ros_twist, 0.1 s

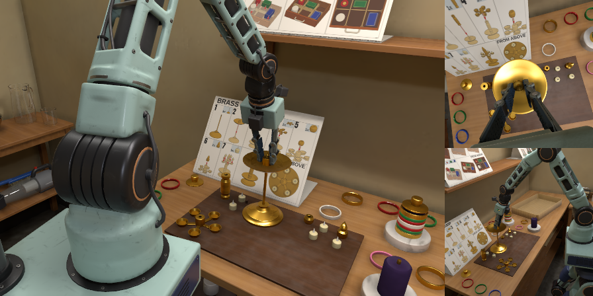R 561 -103 212, 33 -6 -94, -18 -98 0, 25. Base. Camera -314 -284 624, 86 31 -41, 35 -94 2

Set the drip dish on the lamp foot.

twist: {linear: {x: -0.004, y: 0.005, z: -0.189}, angular: {x: 0.00, y: 0.00, z: 0.00}}
gripper: {position: 0.014}
cmd_vel: {linear: {x: 0.000, y: 0.000}, angular: {z: 0.00}}
